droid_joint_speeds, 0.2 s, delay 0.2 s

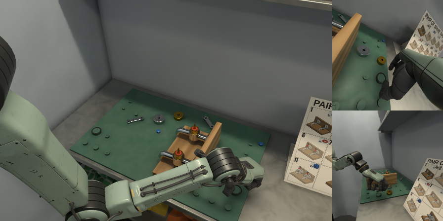R joints 38 7 99 15 -72 -24, 538 -277 49, 0 0 -100, 97 -25 0, 25, tips 22 26 129, 22 86 130, 8 52 89, -13 48 80. Torso joints 755. Base. Camera 7 -443 841, 56 49 -66, 64 -77 -3

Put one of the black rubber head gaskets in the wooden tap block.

[-0.04, -0.03, -0.12, -0.01, 0.16, 0.00, 0.79, 0.000, 0.000, 0.000, 0.000, 0.000, 0.000, 0.000, 0.000, 0.000, 0.000, 0.000, 0.000, 0.000, 0.000, 0.000, 0.00]
